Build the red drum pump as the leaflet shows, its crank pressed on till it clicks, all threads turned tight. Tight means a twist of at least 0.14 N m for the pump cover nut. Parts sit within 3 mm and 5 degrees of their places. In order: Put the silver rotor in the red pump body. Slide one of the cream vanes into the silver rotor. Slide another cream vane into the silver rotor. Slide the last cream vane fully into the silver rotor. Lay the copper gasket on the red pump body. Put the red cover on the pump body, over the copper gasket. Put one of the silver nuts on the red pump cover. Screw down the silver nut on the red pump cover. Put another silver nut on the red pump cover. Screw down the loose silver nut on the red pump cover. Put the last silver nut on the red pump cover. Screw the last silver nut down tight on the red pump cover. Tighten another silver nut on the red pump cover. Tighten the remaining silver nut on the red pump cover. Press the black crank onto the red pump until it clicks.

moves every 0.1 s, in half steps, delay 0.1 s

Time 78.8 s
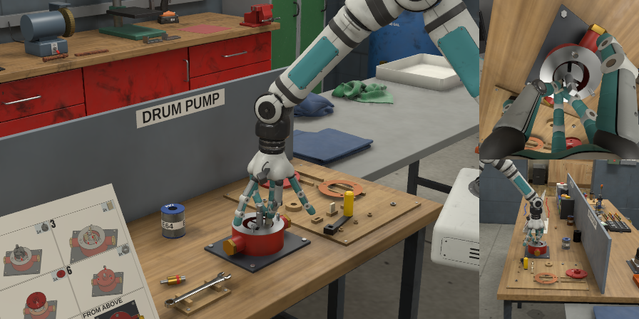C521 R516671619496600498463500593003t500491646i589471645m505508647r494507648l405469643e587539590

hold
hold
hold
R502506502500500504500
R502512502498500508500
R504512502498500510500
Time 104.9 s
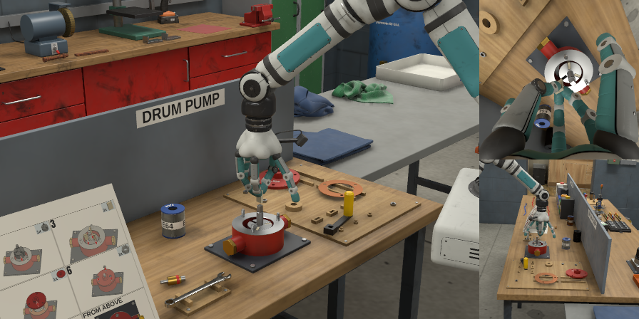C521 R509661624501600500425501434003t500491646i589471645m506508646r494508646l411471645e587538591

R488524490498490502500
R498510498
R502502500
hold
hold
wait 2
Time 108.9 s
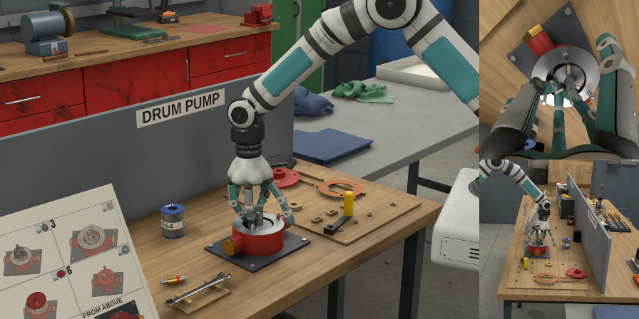C521 R507675622505600495431500428008t500489646i589471645m507510646r492510646l411471645e576547594

Rt500497500i502500499l498500499
Rt500498501i512496493m501502501r499501501l488496493
Ri513496492l487496492
Rt500499501i515495490l487496492
Ri512496491l488496492
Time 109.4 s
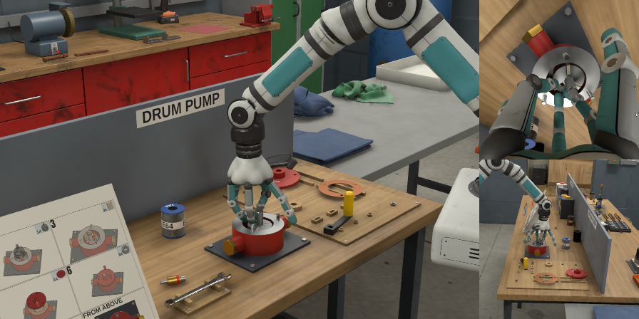C521 R507675622505600495431500428015t500485646i598468640m509513646r490513647l403468641e576547594

Ri509497493l491497493
Ri507498494l492498494
R502494500
R502484500
R502470502r500501500l496499496
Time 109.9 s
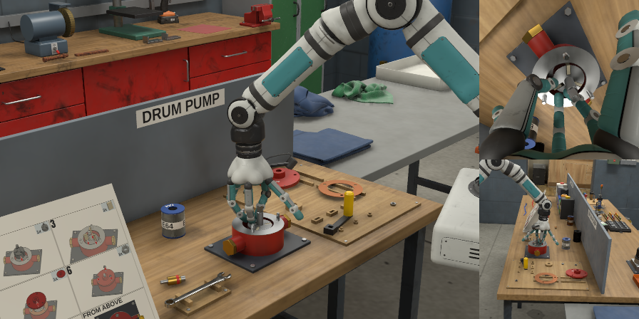C521 R507674622505600495431500428015t500484647i611464630m509513647r490512647l391465632e576547594

R502460502
R502454500i501500500l497499497
R502452500
R502456500
R504470502
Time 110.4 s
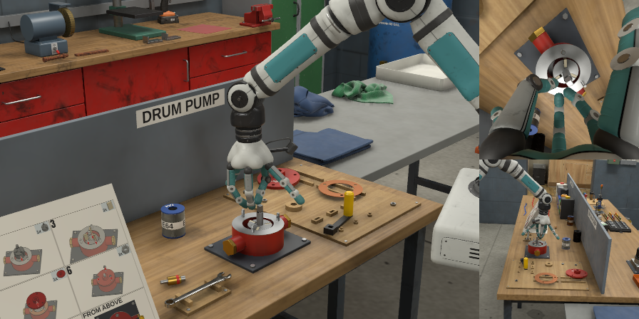C521 R507664622505600495431500428016t500484647i613463629m509513647r490513647l389464631e581543592

R502482502
hold
hold
hold
R494514498492500512500
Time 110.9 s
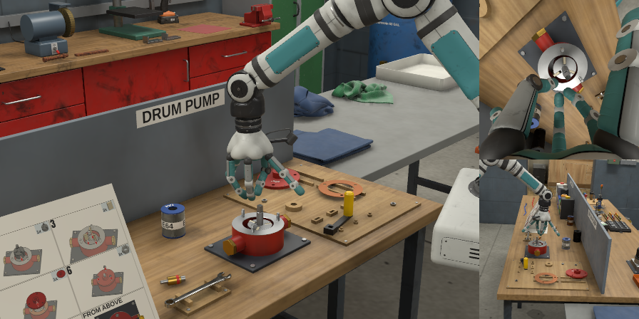C521 R507660622505600495431500428016t500484647i613464629m509513647r490513647l389464631e582542591

R484528498486500524500
R486536500486500526500
R488538502490500520500
R494540500494500512500
R498536500498500508500
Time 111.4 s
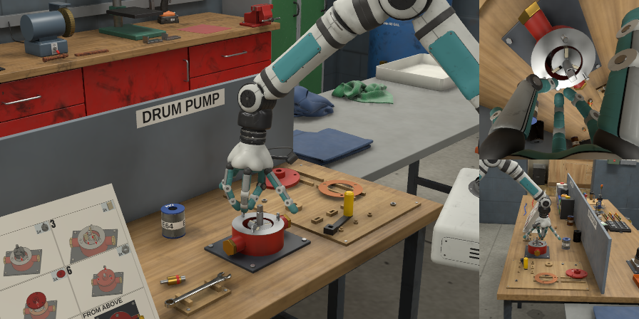C521 R502669621488598486432481429016t500484647i613464629m509513647r490513647l389464631e582543595

R502528500
R504520502
R504512502
R502506500
Rt500497501
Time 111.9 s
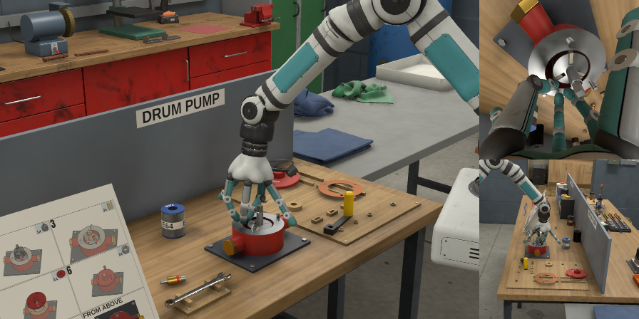C521 R502675621486598485433479429014t500486645i613464629m509513647r490513647l389464631e580546597

hold
Rt500496502
Rt500495503
hold
R506500500t500494503
R508500498
R510500498t500493503
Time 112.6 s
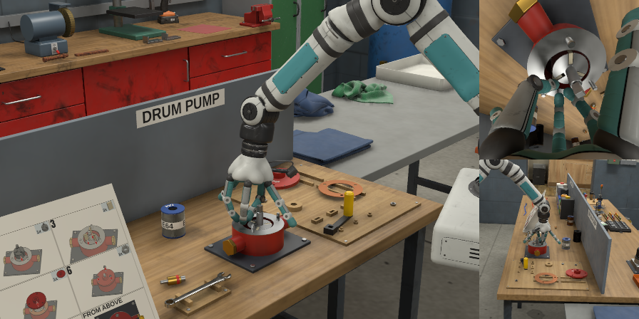C521 R502675621486598485433479429014t500487645i613464629m509513647r490513647l388464631e579546596

R510500498
R510500496t500493503
R510500496498500498500
Rt500493504
Rt500493503
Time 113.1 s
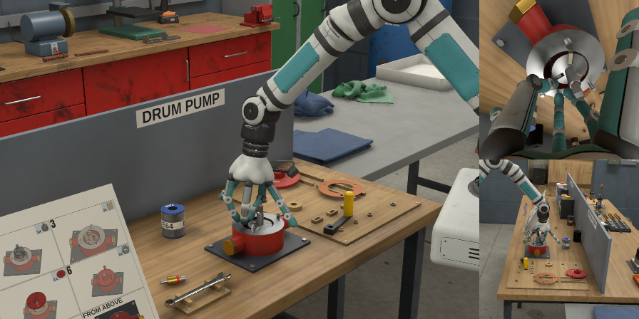C521 R502675621485598485433479429015t500485646i613464629m509513647r490513647l388464630e580545596

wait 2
R508500498t500492503
R508498500
R506494502
R506488502t500494503
R506484500
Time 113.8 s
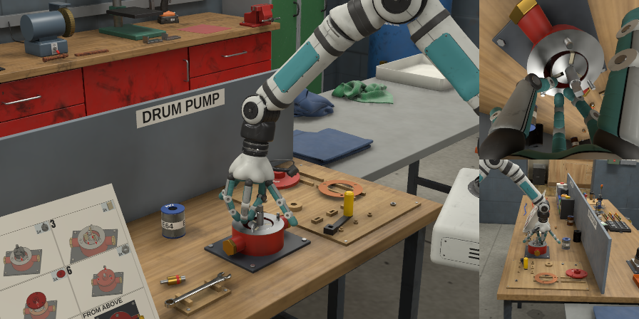C521 R502674621485598485433479429017t500482647i613464629m509513647r490513647l388464630e580545596

R504484500t500499501
Rt500505498
Rt500506497
hold
hold
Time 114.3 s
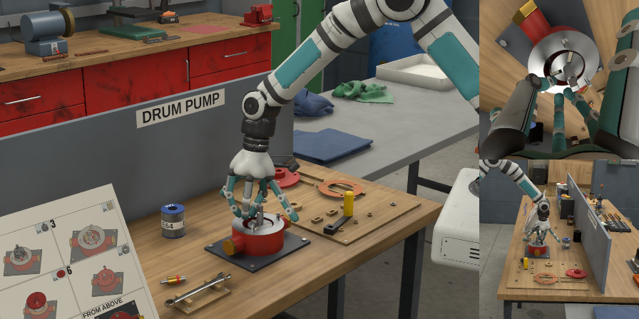C521 R503672621486598485433479429018t500481648i613464629m509513647r490513647l388464630e581544596

R508464498496522492500t500498500m502503500r498503500
R514434496494546484500t500494500m505506500r496505500
R518436496492562478500t500491500m506508500r494508500
R520456496492570474500t500489500m507509500r493509500
R520476496493574470500t500489500m507510500r493510500
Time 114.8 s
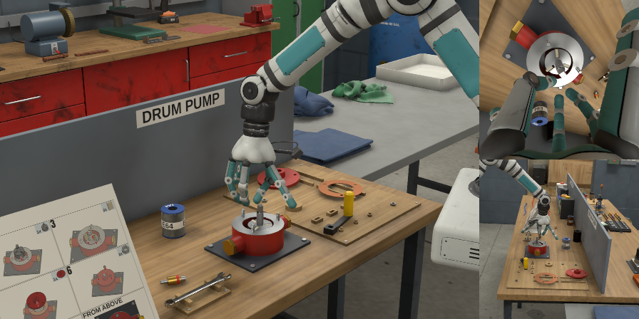C521 R505662620491598484413485453027t500478647i613464629m512517646r487517646l388464630e585541594

R522490494495574470500t500489500m507509500r493509500
R520502494498566474500t500493500
R516506496500554478500
R512506498500538484500
R508506500500524492500r500501500
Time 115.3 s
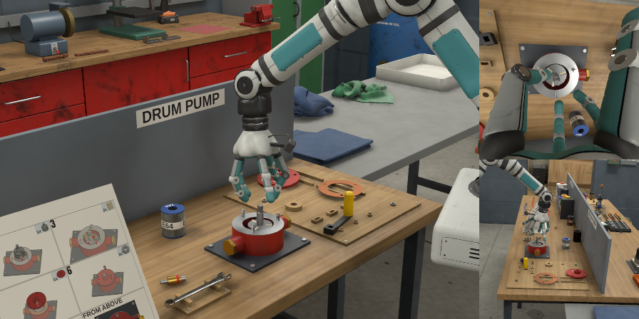C521 R510659618505598481401508515055t500464647i613464629m521528646r479528646l388464630e584541593

R506504500
R504500500500502498500
hold
hold
R504522500500500502500
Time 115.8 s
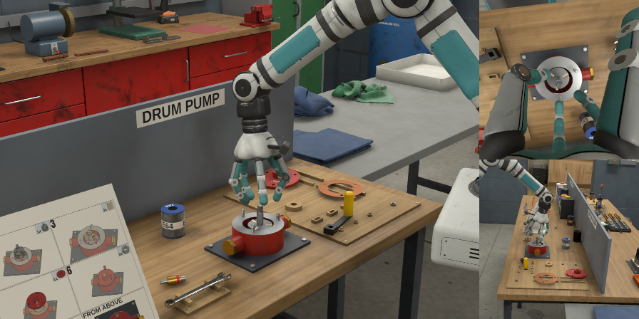C521 R511660618508598481404513526056t500464647i613464629m521529646r479529646l388464630e583542594

R504546500
R502550502
R502542502
R502530502
R504520500
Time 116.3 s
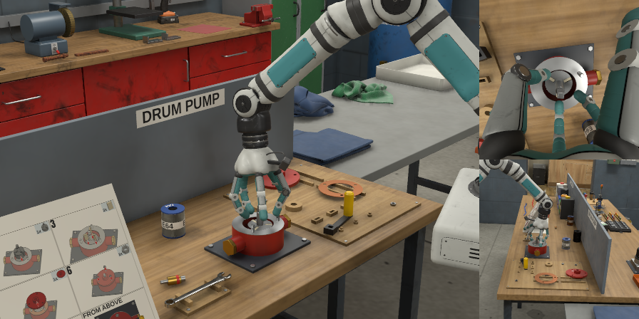C521 R511671618507598480404512526056t500464647i613464629m521529646r479529646l388464630e579546596

R502512500
R502506500
R502502500
Rr500503501
Rr500504502
hold
Rr500505502
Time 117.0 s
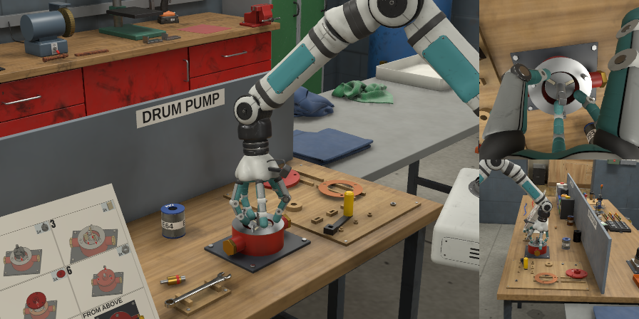C521 R511674618507598481404511526054t500464647i613464629m521529646r479527646l388464630e578547596

R502502496
R502500494r499506502
R502500492
R500502492r500506502
R500502492r501506502
R500502492r502507502
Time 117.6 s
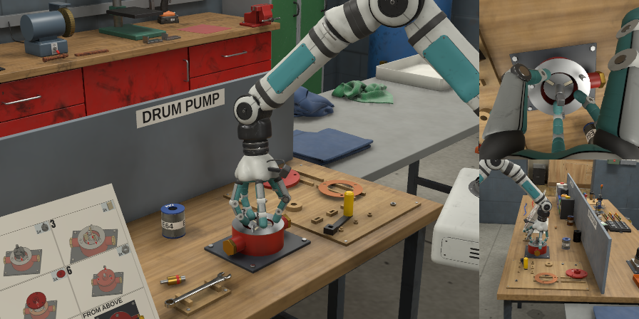C521 R511674617506598481404511527056t500464647i613464629m521529646r477527646l388464630e578547596

R500502492r503508502
Rr504508502
Rr505508502
hold
Rr506508502
Rr507509502
hold
R502502494r508509501
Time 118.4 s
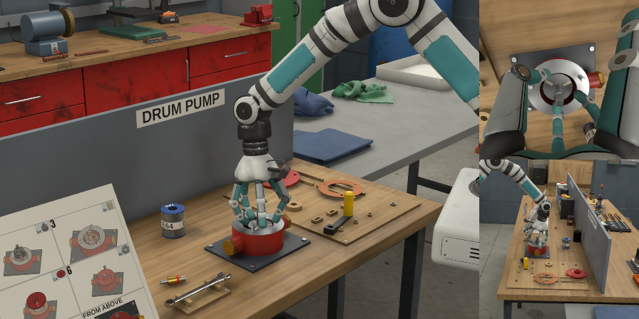C521 R511673617506598481404511527056t500464647i613464629m521529646r476527647l388464630e578547596

Rr508510501
R500500494r509510501
hold
R498500494r509509500
R498498494r510510500
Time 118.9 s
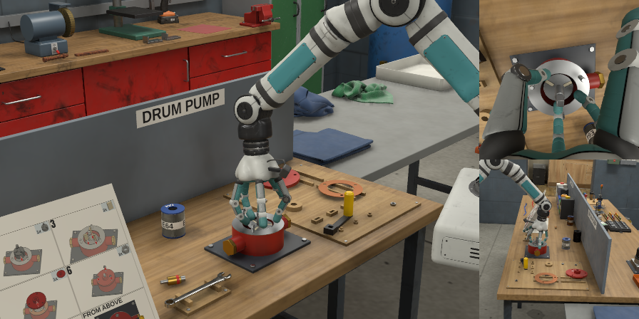C521 R511673617506598481405512527056t500464647i613464629m521529646r477529647l388464630e578546596

hold
R498496494
Rr511509499
hold
hold
R496474496r512508498
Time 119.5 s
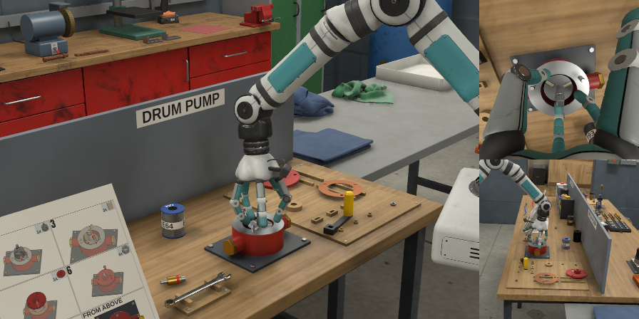C521 R512673617507598481405512528057t500464647i613464629m521529646r477530648l388464630e578546595

R496450496
R500446498r504503499
R504458500r495495500
R504470502r491493501
R502480500
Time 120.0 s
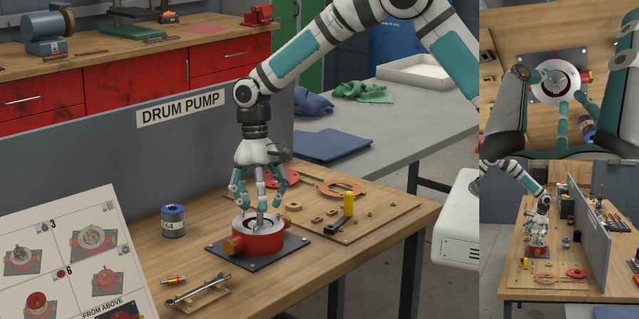C521 R511663616507598481404512526057t500464647i613464629m521529646r485534646l388464630e582543593

R502490500r496496500
hold
hold
R502496504506468508500t500504500m498498500r502497500l499499499
R502494504510434516500t500508500m496495500r504494500
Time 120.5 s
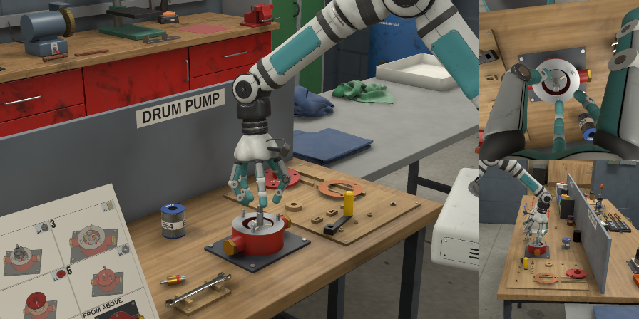C521 R511661616507598481403511523056t500464647i613464629m521529646r479529646l388464630e583542593

R502494502512424518500t500505500m494492500r506492500
R502496504514426516500t500506500m497496500r503496500
R502496504514436510500t500505500m497496500r503496500
R502494502512448506500t500503499m499499499r501499499
R504496502508464504500t500507497i498500502m496494498r504494498l502501502
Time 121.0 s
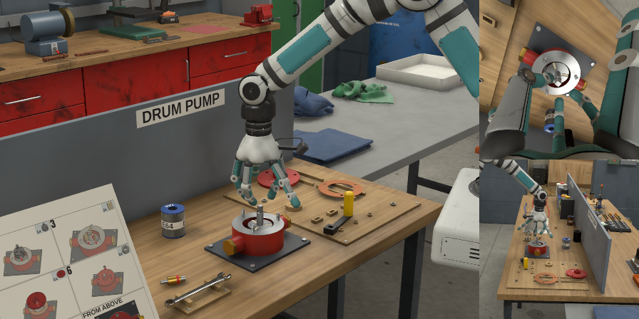C521 R511660617502600497409500458038t500474647i613464629m516522647r484522647l387463629e587538589

R504498502504478504500t500501500i500499500m499498500r501498500l500500499
R502498502502490502500t500505499i499500501m498497499r502497499l501500501
Rt500509496i497501503m496494497r504494497l503501503
Rt500498501i500500499m500501501r499501501l499500499
Rl499500499
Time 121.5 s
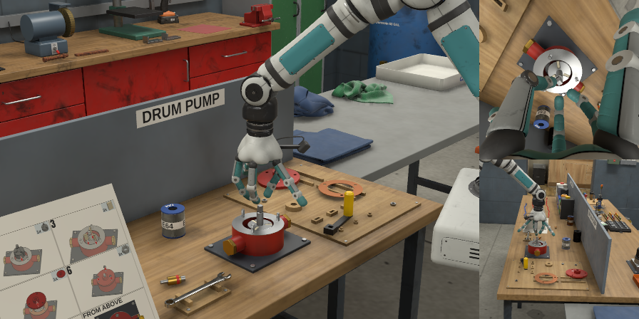C521 R511660618500600500416500445023t500482643i611464631m512517644r488517644l389464631e588537588

R504502500t500495503m502503502r498503502
R504524500
R502546500t500504499i503499497m498497499r502497499l498499498
R502548500t500501500i504499496m500499500r500499500l497499497
R502536500t500501500m500499500r500499500
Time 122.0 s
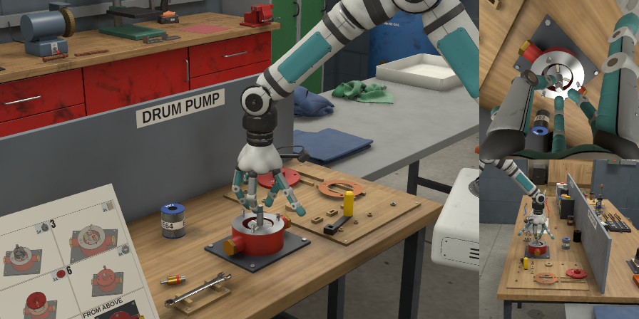C521 R511667618500600500416500446029t500478646i609464633m513518646r487518646l390464632e585539589

R502520502t500506497i502500498m497496498r503496498l499500499
R504508502t500500501i504499496m500500501r500500501l498499498
Rt500501500m499499500r501499500
R502500500t500505498i503499498m497496498r503496498l500500499
Rt500501500i505498495m500499500r501500500l498500498
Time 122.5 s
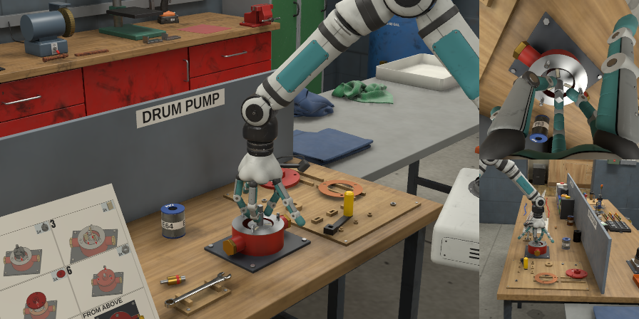C521 R511671618500600500416500446025t500480646i608465633m512517646r487517646l389464631e583541590

Rt500498501i504499496m500501501r500501501l497499497
Rt500497502i503499497m501502502r499502502l496499496
Rt500502501m498498501r501498501
Rr502496500
Rt500505500m497496500r503496500
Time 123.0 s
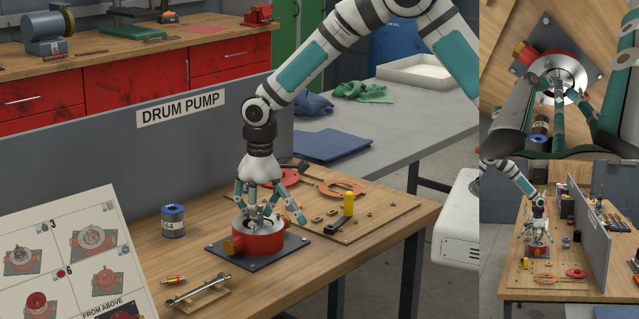C521 R511671617500600500416500446022t500482646i613463629m511516647r489516647l391464632e582541590

Rt500505500m497495500r503496500
Rt500505500m497496500r503496500
Rt500499500m497495500r503496500
Rt500504498m498497498r502497498
Rt500513492i496501504m493491493r506491493l498499499
Rt500521487i494502505m490486489r510487489l501500501
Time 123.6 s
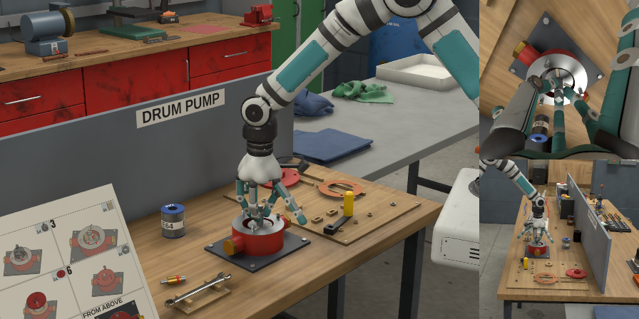C521 R511671617500600500416500446013t500484647i613463629m508511648r492511648l391465633e582541590

Rt500522486i494502505m489485488r511485488l505502504
R502496502i494502505l506502505
Ri494502505l506502505
Ri494502505l506502505
Ri494502504
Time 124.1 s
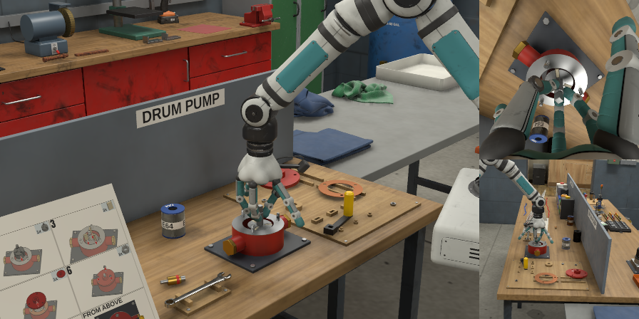C521 R511671618500600500416500446010t500487646i605466636m507510646r492511646l396466637e582541590

Ri494502504l503501502
hold
Ri495502503l501500500
R502494500l502501501
Ri496501502m489484488l503501502
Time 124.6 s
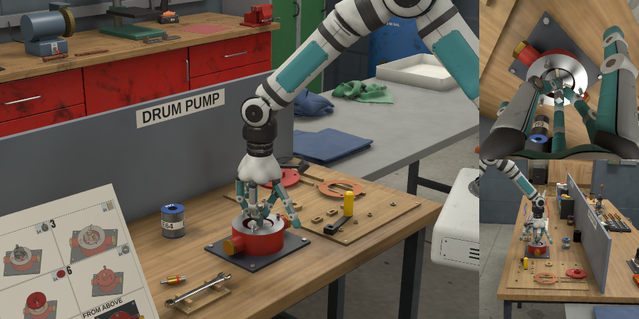C521 R511671618500600500416500446010t500487646i597469641m508510646r492511646l401468640e582541590

Ri497501502l505502503
hold
hold
R502494502500490500500
R502494502500482500500i500500499l502501501
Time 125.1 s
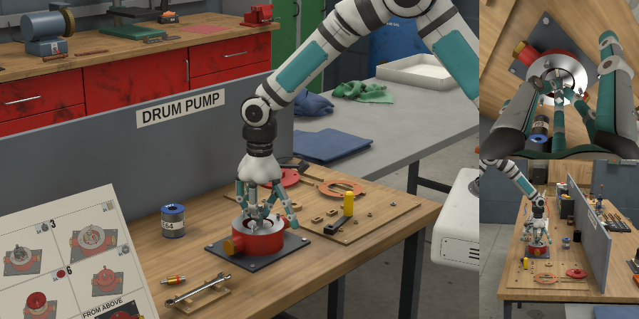C521 R511671618500600500417500445010t500487646i593470644m507510646r492511646l406470643e582541590

R502494500500480500500
R502494500500480502500
R502494500500484502500i497501501l502500501
R504494502500488500500
hold
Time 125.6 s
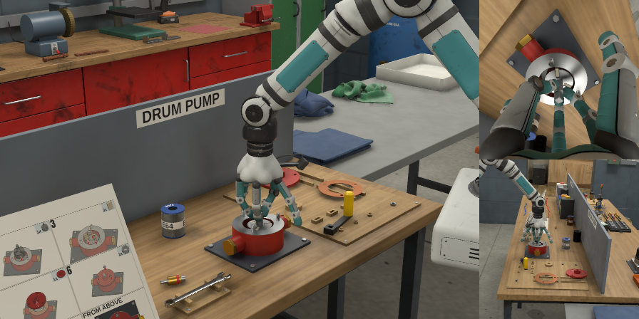C521 R511671617500600500427500431010t500487646i591470644m507510646r492511646l408470644e582541590

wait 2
R502494500t500511494m494492495r505492495
Rt500500499m500499500r500499500
Rt500499500m500501500r500501500
Rm500501500r500501500
Rt500500499m500501499r500501499
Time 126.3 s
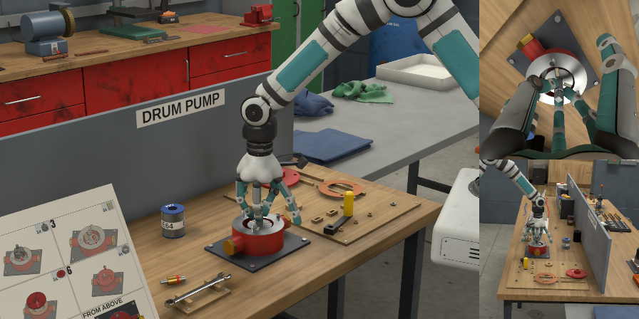C521 R511671617500600500429500430014t500485647i589471645m508512647r491512647l409470645e583541590

Rt500500499m501501499r499501499
Rt500496499i502499499m503504499r497504499l498500499
Rt500495500i511496494m503504500l489496493
Ri516495491l484495489
Rt500498501i515495490r499501501l484495489
Ri512496491l488496491
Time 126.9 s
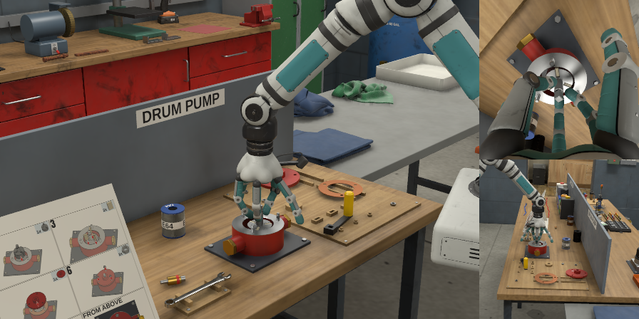C521 R511671618500600500428500430023t500480646i598468640m511516646r489516646l401468640e583541590

Ri509497493l493498494
R502488502t500501500i507498495l496499496
R502466502
R500450504l496499496
R498448506i501500499l496499496
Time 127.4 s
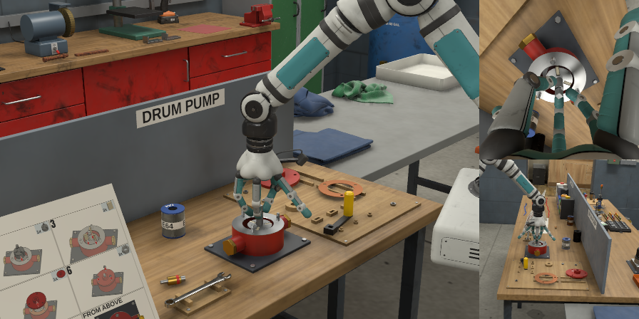C521 R511668618500600500428500430024t500480647i612464630m511516647r488516647l391465633e584540589

R496458506i502499498
R498472506
R498482504
Ri501500499
hold
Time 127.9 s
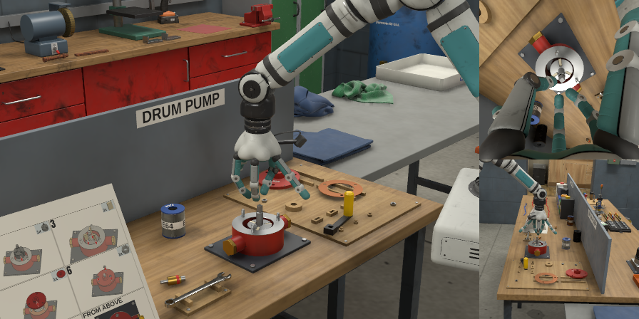C521 R509658619500600500428500430024t500480647i613463629m511516647r488516647l391465633e588537588

hold
hold
Ri502499498
R504500500
hold
Ri500500499
